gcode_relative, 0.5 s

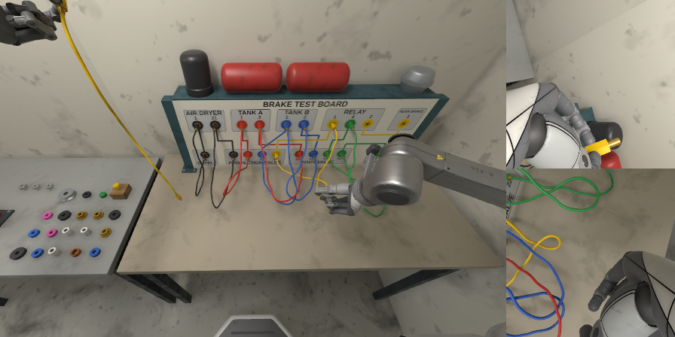R 465 -201 222, 44 70 -56, 0 -62 -78, 9, tips 17 33 122, 18 69 124, 7 47 80, -11 44 71. L 564 318 649, 65 -76 -9, -54 -54 65, 1, tips 18 -38 122, 19 -62 123, 7 -48 68, -11 -47 60. Base. Head -1 47. Camera 134 0 703, 68 -1 -73, -1 -100 0

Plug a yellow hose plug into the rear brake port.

T2 G91 G1 X0.0 Y0.0 Z0.0 A0.0 B0.0 C0.0 S0.0
T2 M100 (thumb) 0.0 0.8 1.0
